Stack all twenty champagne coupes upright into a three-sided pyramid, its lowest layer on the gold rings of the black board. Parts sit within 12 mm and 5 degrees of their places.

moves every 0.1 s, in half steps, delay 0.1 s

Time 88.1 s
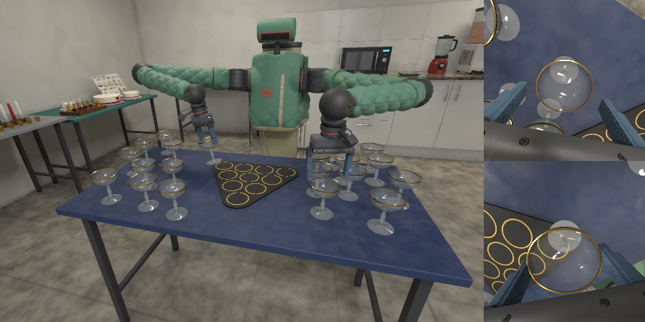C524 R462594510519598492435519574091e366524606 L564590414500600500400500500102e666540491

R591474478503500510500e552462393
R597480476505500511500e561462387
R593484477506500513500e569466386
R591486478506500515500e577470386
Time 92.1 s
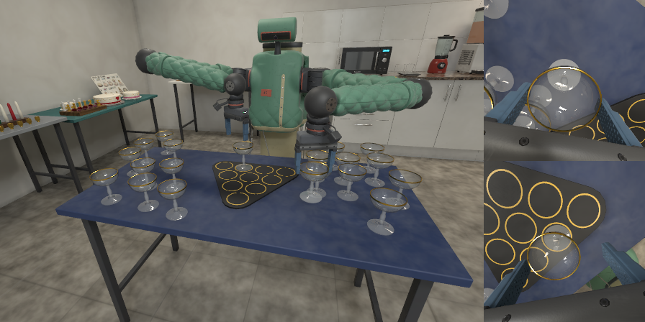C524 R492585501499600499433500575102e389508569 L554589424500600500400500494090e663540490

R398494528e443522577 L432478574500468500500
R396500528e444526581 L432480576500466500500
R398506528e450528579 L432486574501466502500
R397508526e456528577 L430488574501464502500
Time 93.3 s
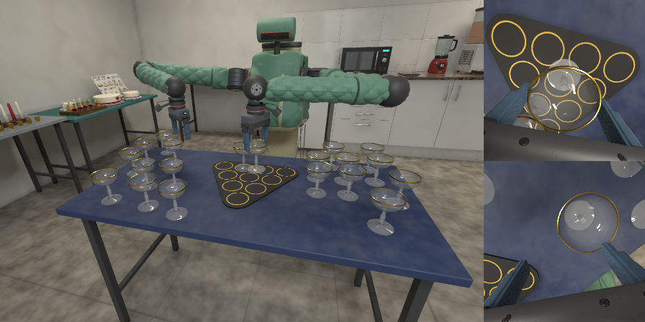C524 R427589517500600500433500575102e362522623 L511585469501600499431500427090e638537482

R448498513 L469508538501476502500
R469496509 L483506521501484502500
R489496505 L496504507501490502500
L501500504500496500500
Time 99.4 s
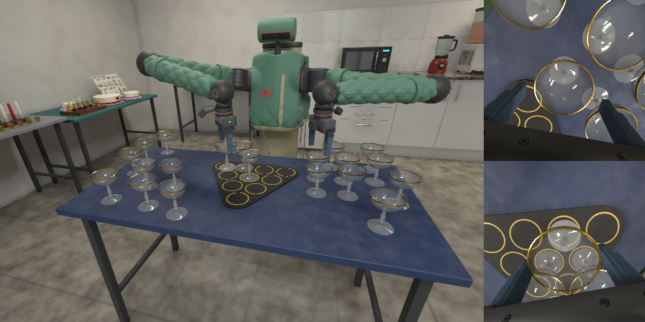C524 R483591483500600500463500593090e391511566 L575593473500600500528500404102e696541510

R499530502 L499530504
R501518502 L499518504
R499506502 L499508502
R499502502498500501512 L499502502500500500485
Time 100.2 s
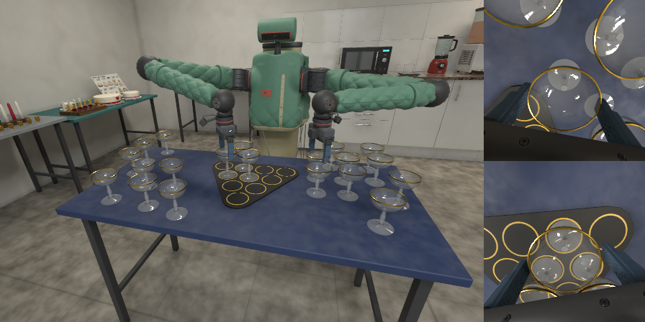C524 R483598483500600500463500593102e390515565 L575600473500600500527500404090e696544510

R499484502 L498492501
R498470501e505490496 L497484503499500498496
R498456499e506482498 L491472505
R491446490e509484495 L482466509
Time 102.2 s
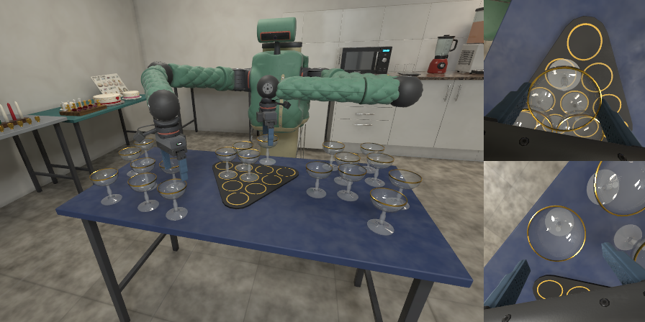C524 R445589422501600501433500574102e410521544 L525588491501600500512500401090e651537485

R495498491
R499498498498498501500
L501496502
hold
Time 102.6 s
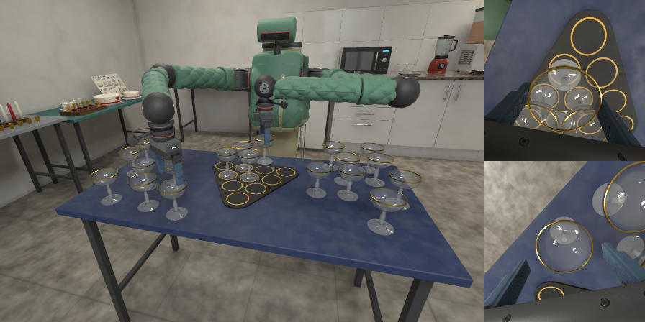C524 R443590418500600500431500572102e412523542 L523588492500600500510500401090e649538485

hold
hold
L502498501
hold
hold
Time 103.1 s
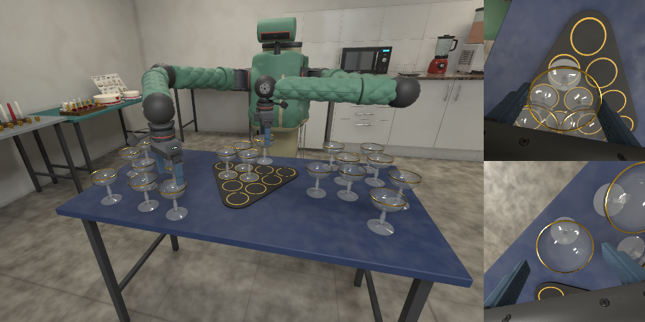C524 R443590418500600500431500572102e412523542 L523588492500600500510500401090e649538485

R502496501
hold
hold
R499506504 L501506504
R499520504 L502520506
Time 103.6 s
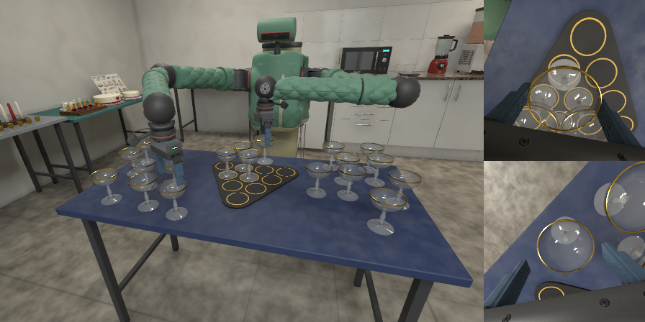C524 R444590418500600500431500572102e412523541 L523588492500600500510500401090e649538485

R499534502 L501534504
R499540502 L501538502
R501534502 L501534502
R501522502 L501524502
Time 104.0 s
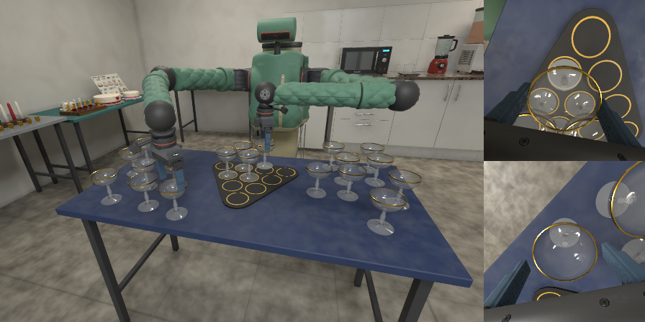C524 R443596418500600500431500572102e412526541 L524595492500600500510500401090e649542485

R501510502 L499512504
R499504504500502500485 L501504502498500499512
R501500504 L501500502
R501500502500500500500 L500500500500500500500
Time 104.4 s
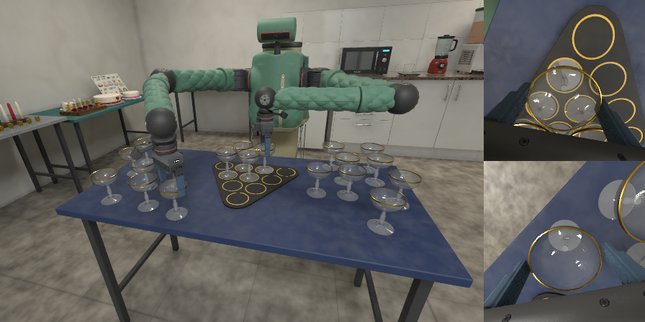C524 R443600418500600500431500572102e412528541 L524598493500600500510500401090e649544485

R500500500
hold
R501494502 L501490502
R501486502500500500495 L499478502e493488498
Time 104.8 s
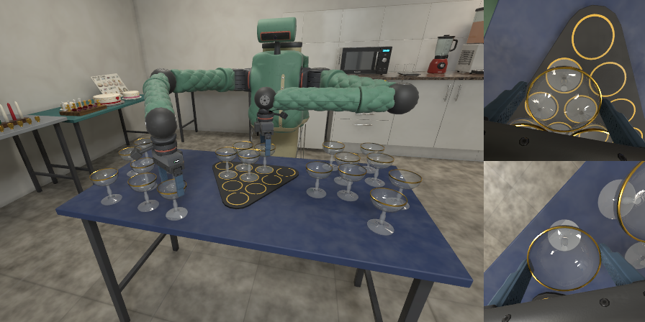C524 R443600418500600500431500572091e412528541 L524599492500600500510500401102e649544485

R507472510 L501464502
R518458520 L506450498
R535454536498498501500e497482505 L520452484500504500500
R554458549500494500500e496476507 L539458462500510500500
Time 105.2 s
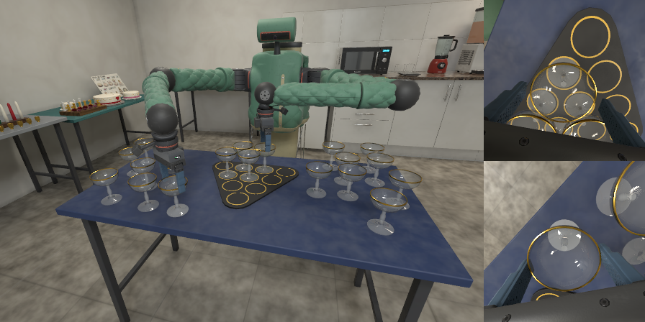C524 R445596420500600500431500572091e411526542 L524593492500600500510500401102e650540485

R565468558500492500500 L557472444500518500500
R570476561502488499500 L567482431500526500500
R573484566502484499500 L575492422500532500500
R571486567500482500500 L577496421500536500500
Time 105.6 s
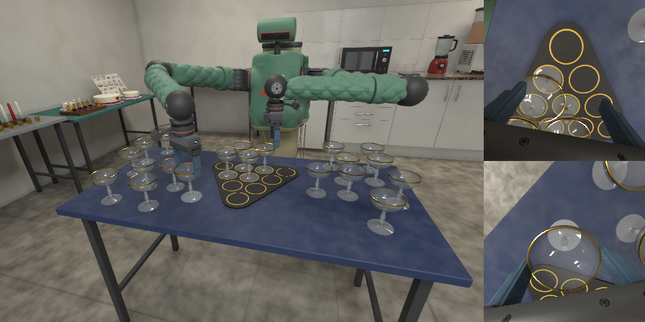C524 R457590430500600500427500568091e407519547 L534587481500600500498500400102e660538489

R572486569499482498500 L575500422499538498500e555510524
R571488567501484498500 L572502425498536499500e546506522
R570492567502482499500 L572506425498536501500e542510521
R570496567500482500500 L574508424500538500500e535512519
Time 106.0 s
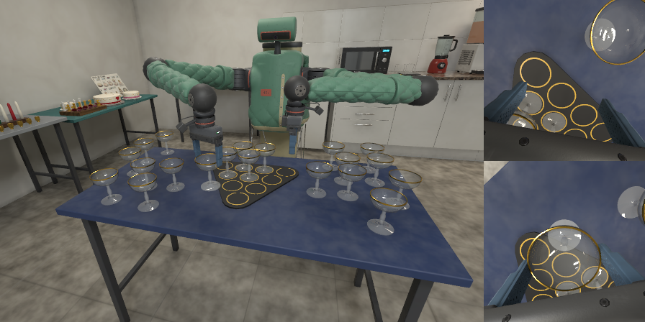C524 R472588444500600499419500559091e403516550 L550587465500600500473500404102e672538494

R563494559500482500500 L569506428499536498500
R552498551502486499500 L559508439498532499500
R538494539502488499500 L544504452498526501500
R524496524499490498500 L528502473500520500500
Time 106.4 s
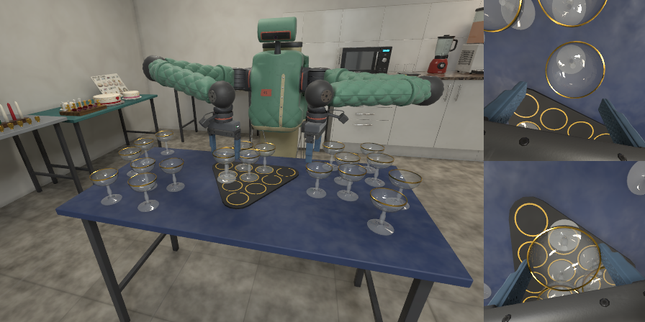C524 R485588456499600500412500548091e403515551 L565589449500600500449500414102e681540499

R510496514 L511500488499512498500
L501498498
R499496502500500500500
hold
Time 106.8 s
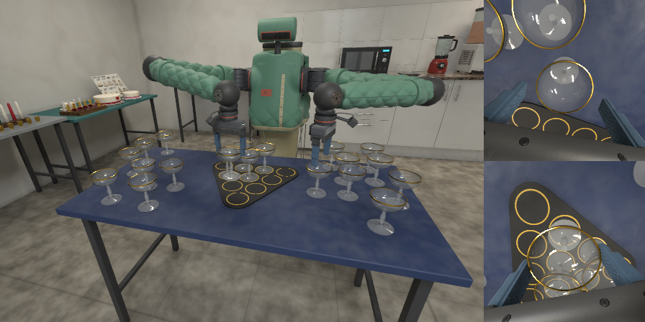C524 R489588459500600500410500544091e403515552 L568590445500600500441500419102e682540500

hold
hold
hold
R497494503 L497496503
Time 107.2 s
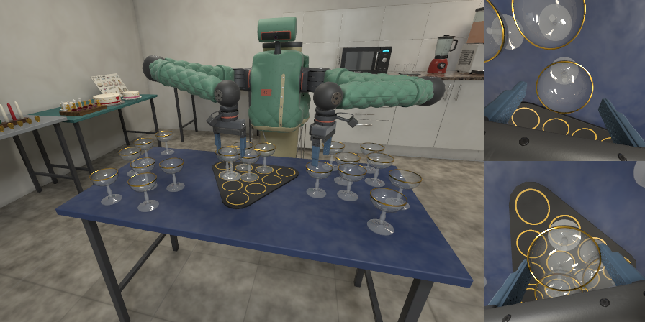C524 R489588459500600500410500544091e403515551 L568590445500600500441500419102e682540500

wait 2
L499496502
hold
R499502502 L499500502
R499514502e511508488 L498512501
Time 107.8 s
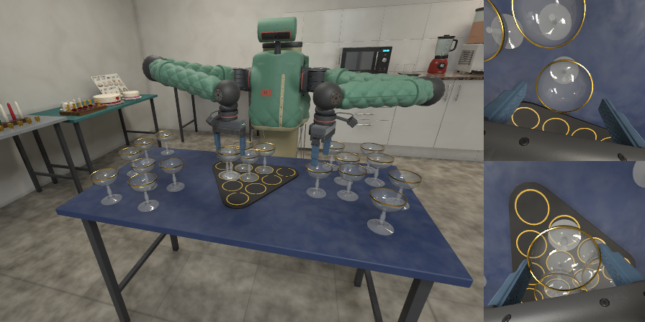C524 R488587459500600500410500544091e403515551 L568590445500600500441500419102e682540500

R501528502e511516486 L498526501
R501534502 L499536502
R499538504 L499536502
R497528503 L499528502
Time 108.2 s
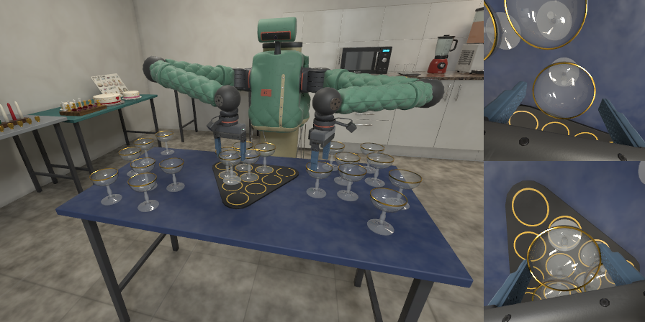C524 R489593459500600500410500544091e403517551 L568595445500600500441500419102e682543500

R499518502 L499518502
R499508502 L499508502
R499502504500500500512 L499502502501500502485
R499500502
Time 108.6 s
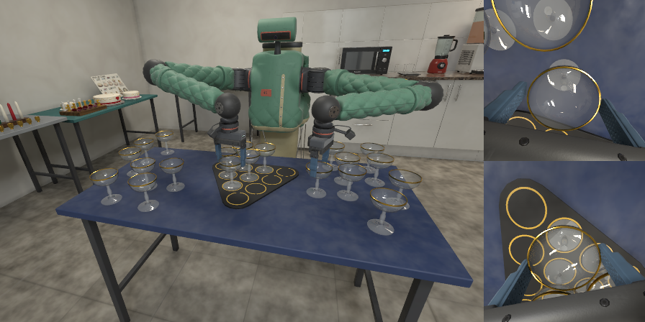C524 R489598459500600500410500544090e403519550 L568600445500600500441500419102e682545500

L499498502500500500500
hold
R499492502
R499482502 L499492502
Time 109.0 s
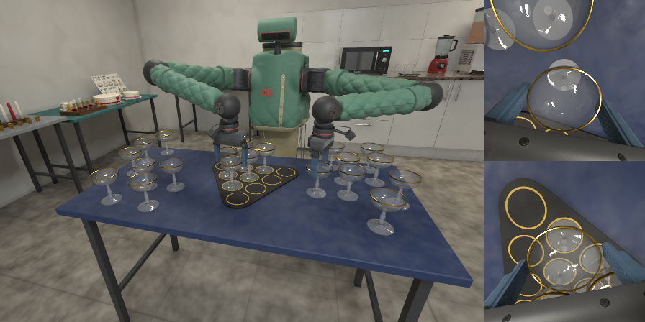C524 R489598459500600500410500544102e403519550 L568601445500600500441500419091e682545500

R499468502 L499488502500500500495
R493456506 L496478501
R480450510 L492472502e485488490
R451456518500504500500 L483466505
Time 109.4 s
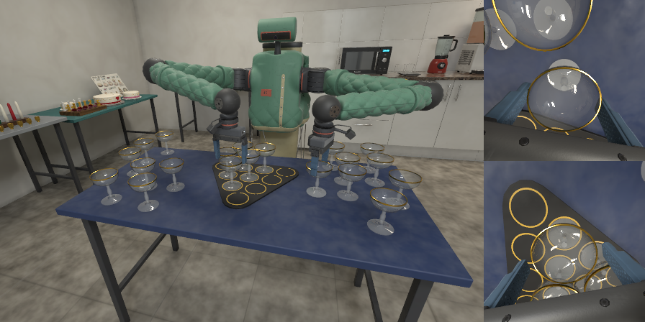C524 R488593459500600500410500544102e402517551 L568599445500600500441500419091e682545500

R424468526500506500500e462494540 L471466506
R403480532500510500500e449500554 L459470508500502500500
R392488538500514500500e446504559 L448474509500504500500
R390496538500516500500e449508561 L442478508500506500500
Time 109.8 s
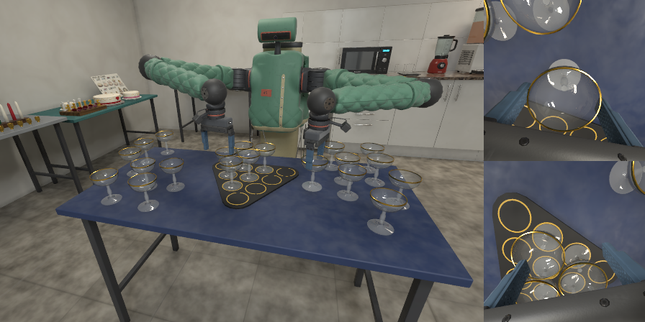C524 R474586464500600500412500548102e394514561 L562593446500600500441500420091e678541497

R392496538500516500500 L440480509498508501500
R390498538500518500500 L438484510498510501500
R392502537500518500500 L438486510500510500500
R390504538500518500500e461516559 L436488510500510500500
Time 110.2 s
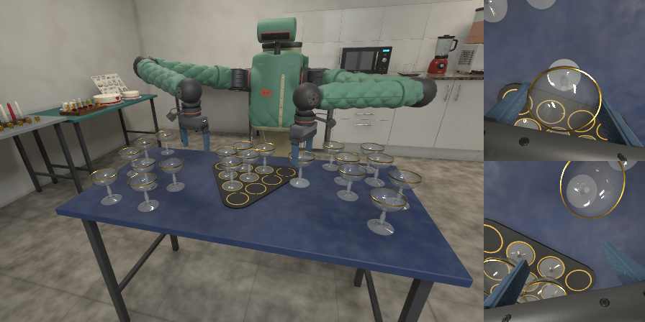C524 R452586471500600500419500558102e382515576 L551590447500600500436499423091e669540493

R392504537501516502500 L438490510500510500500
R394502537501516502500 L440492509500510500500
R392502536500518500500 L438492510500510500500
R394502535500518500500e474516553 L438492510498510501500
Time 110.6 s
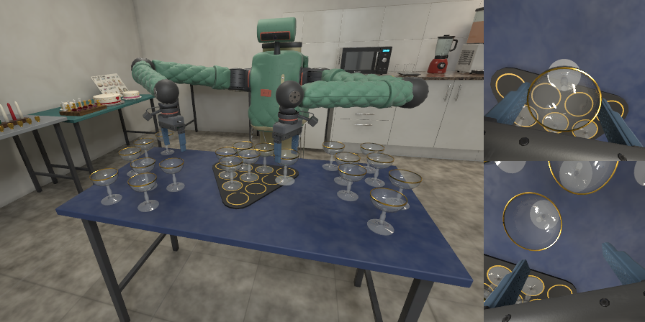C524 R429587479500600500426500568102e372518592 L537588449500600500431500428091e658540488

R392502537500518500500e476510555 L438494510498510501500
R394502537501516502500 L440494509500510500500
R394502537501518502500 L444494508500512500500
R394502535500518500500 L450496508500512500500
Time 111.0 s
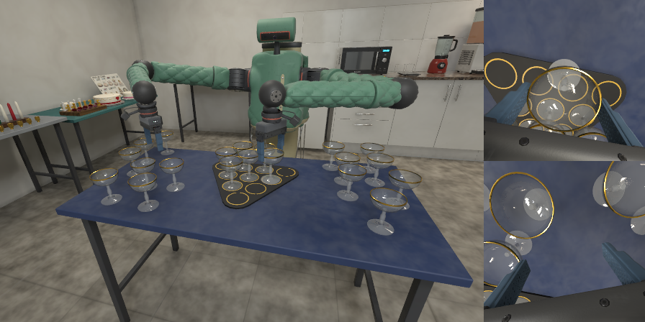C524 R406589486500600500436500577102e366521607 L524588451500600500426500433091e646539484

R396500536500518500500e486516539 L458496506501510502500
R408498533501516502500e491510532 L466496506501508502500
R423496529501512502500e494506523 L476496505500508500500
R447496519500510500500 L485496504498506501500
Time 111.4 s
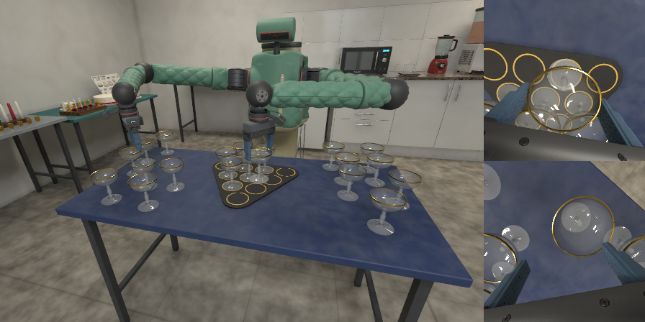C524 R384590493500600500446500584102e362524618 L514588452500600500421500439091e638539482

R468496511500508500500 L492496502498504501500
L498496501500502500500
R499496502
hold
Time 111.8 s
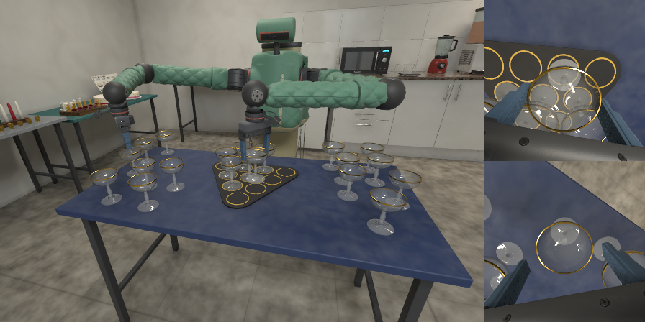C524 R376590496500600500450500587102e362525622 L511588452500600500419500441091e635539481

hold
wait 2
R504496501 L504496501
R506496500 L506496500
hold
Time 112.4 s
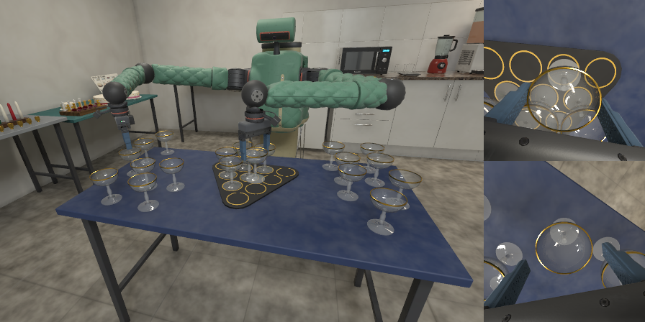C524 R376590496500600500450500587102e362525622 L511588452500600500419500441091e635539481

hold
hold
R503510503 L501512504
R503524503 L501528504e489516497
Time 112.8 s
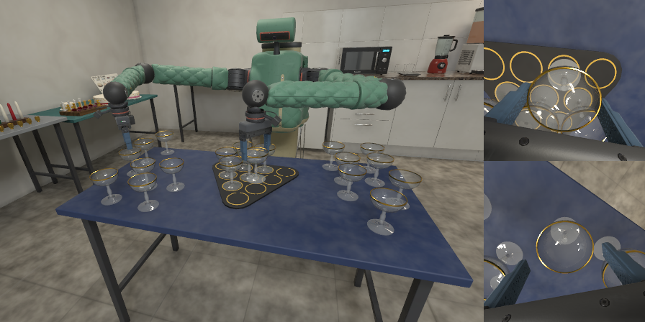C524 R376590496500600500450500587102e362525622 L512588452500600500419500441091e635539481

R503536503 L503540503e491520498
R502536501 L502540501
R502532501 L502534501
R502518501 L502520501
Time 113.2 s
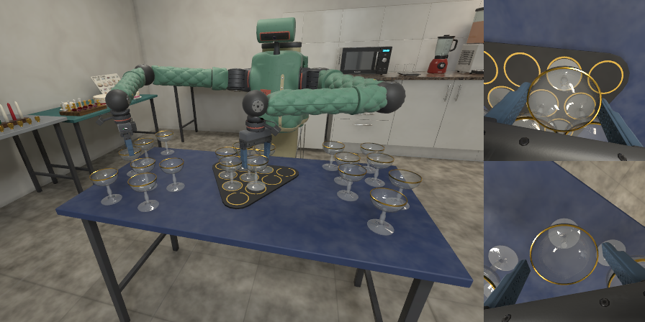C524 R377598496500600500450500587102e361527622 L512597452500600500419500441091e636542481

R503508503 L502508501
R503500503498500501485 L502504501500500500511
R502498501
hold
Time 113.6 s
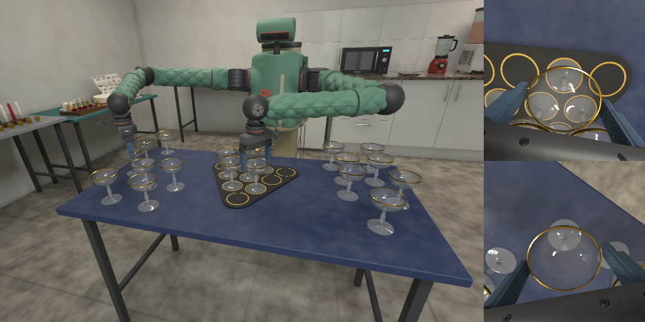C524 R377600496500600499450501587092e361528622 L512599452500600500419500441102e636544481

hold
L502496501
R502490499500500500495 L502488501
R504478501 L502476501
R520462503 L503458503
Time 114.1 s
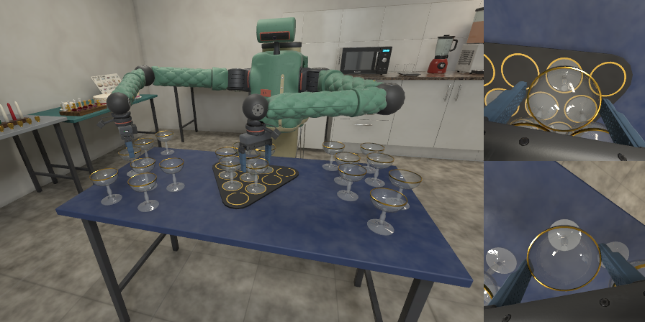C524 R377600496500600500450500587091e361528622 L512598452500600500419500441102e635544481

R542454507 L511444503
R569456509501506502500e507482479 L531442506
R588464510501514502500e507482475 L555450509
R601472510502522499500e508486471 L578466511
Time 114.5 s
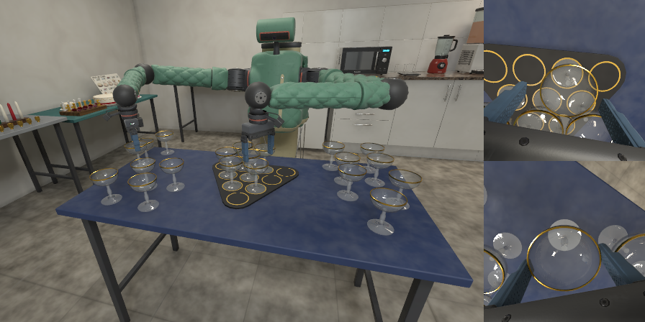C524 R386592497499600500453500588091e361526622 L516588453500600500419500441102e638539482

R605480511501528498500e509488466 L593478513
R607484511500534500500 L603492516
R607486511500538500500 L603498518
R603490512500538500500 L601504517
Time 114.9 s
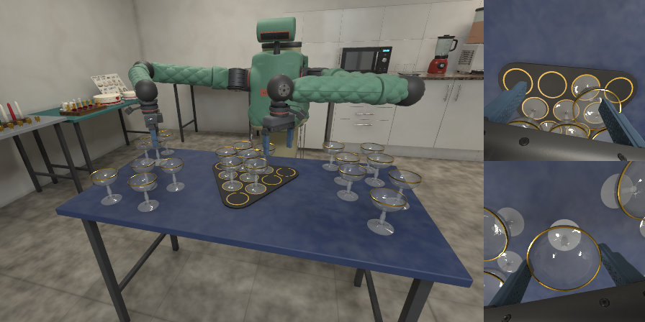C524 R408589499499600500473500596091e363522618 L535584455500600500419500441102e655537487

R603492512499538498500e516484454 L600504515
R605492511499538498500 L603506516
R605492511500538500500 L601506517e581508543
R603496512500538500500 L602508514e580502547
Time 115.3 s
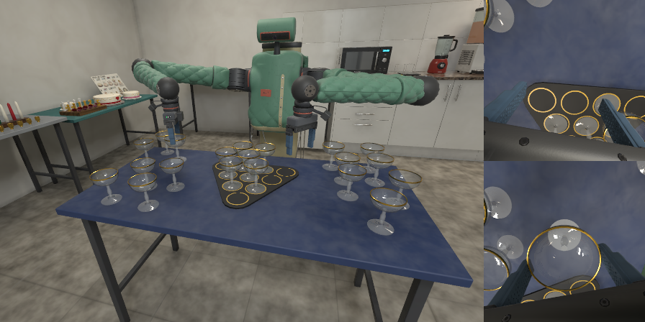C524 R429588501500600500500500600091e365519611 L556586459500600500419500441102e674540495

R606496513500540500500 L602508514
R604498514502540499500 L601510517
R603492510500538500500e532480430 L601506517
R603496512500538500500e534478430 L601508517
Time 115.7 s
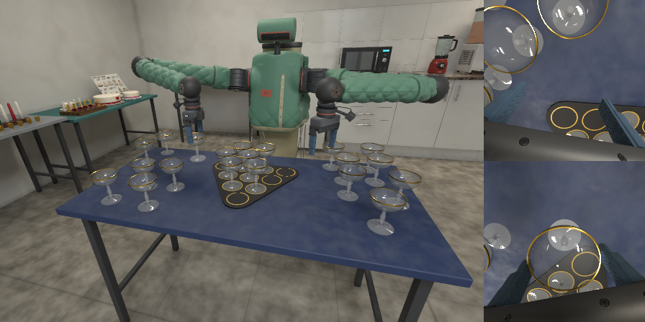C524 R451587504499600500529500596091e369516600 L577588461500600500419500442102e692540507

R601496512499538498500e540480428 L598506515
R593498511499536498500e535484436 L589502514
R578496509500532500500 L574500512
R552496508500526500500 L548498509
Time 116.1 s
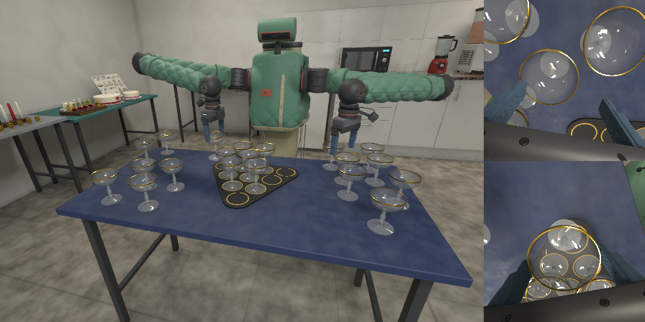C524 R471587505500600500552500585091e376511588 L596590464500600500419500442102e707541520

R533498505499520498500 L531498508
hold
R501496504500502500500 L503496503
hold
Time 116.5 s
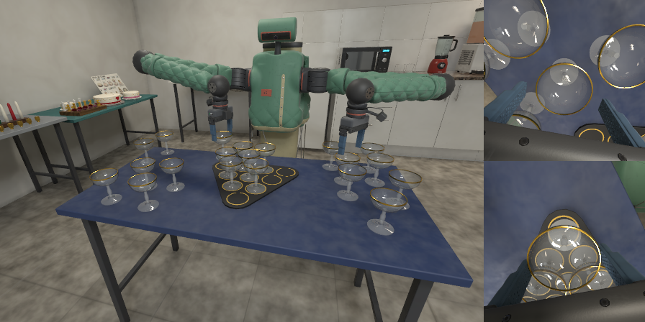C524 R477588506500600500562500579091e379509583 L602590465500600500419500442102e712541526

hold
hold
hold
R496498501 L497496503
R494498502 L494496502
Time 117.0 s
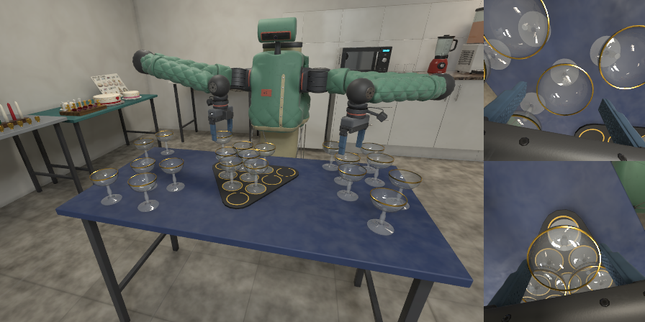C524 R478587506500600500562500579091e380509582 L602590465500600500419500441102e713541526

hold
hold
hold
R501510502 L499510502
